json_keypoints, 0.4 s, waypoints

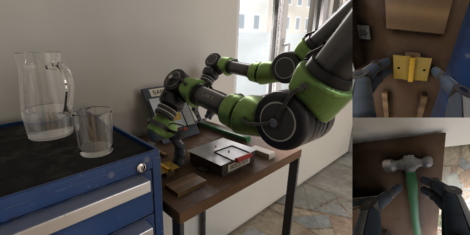R 668 -368 52, 0 0 -100, -36 -93 0, 36, tips 0 -27 145, 12 26 147, -12 26 146. L 591 64 23, -1 -1 -100, 35 94 -1, 84, tips 0 51 145, 12 -50 147, -12 -50 146. Base. Camera 206 616 360, 50 -82 -28, -85 -52 -2
{"right": {"points": [668.7, -368.2, 172.0, 678.6, -342.2, 52.0, 658.2, -394.7, 52.1], "thumb": [0.0, -27.1, 145.0], "index": [11.5, 26.4, 146.6], "middle": [-11.5, 26.3, 146.5]}, "left": {"points": [592.3, 65.5, 143.2, 609.5, 112.7, 22.5, 572.8, 15.6, 24.0], "thumb": [0.0, 51.1, 145.2], "index": [11.5, -49.9, 146.7], "middle": [-11.5, -49.8, 146.4]}, "base": [0.0, 0.0, 0.000]}

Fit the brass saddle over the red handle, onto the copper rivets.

{"right": {"points": [668.7, -368.1, 172.0, 678.7, -341.9, 51.9, 658.1, -394.8, 52.1], "thumb": [0.0, -26.8, 145.4], "index": [11.5, 26.3, 146.7], "middle": [-11.5, 26.7, 146.6]}, "left": {"points": [592.2, 65.4, 141.8, 607.6, 107.6, 21.1, 574.6, 20.4, 22.4], "thumb": [0.0, 45.1, 145.2], "index": [11.5, -44.9, 146.7], "middle": [-11.5, -44.8, 146.4]}}
